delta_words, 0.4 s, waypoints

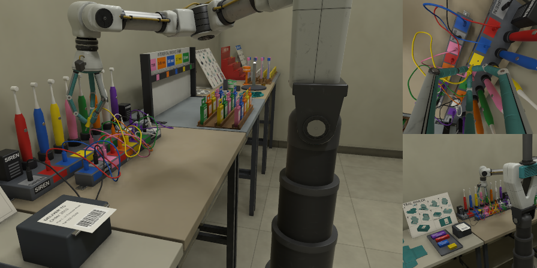R -339 245 903, -10 100 1, -91 -9 41, 9, tips 0 -11 198, 11 6 199, -9 4 198. Base. Camera 391, 0 31 95, 100 1 0

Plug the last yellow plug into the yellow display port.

R left 38 down 6 away 14 ccw 7 tipright 6 close 9t500505499i491495497m508497497 B500500500
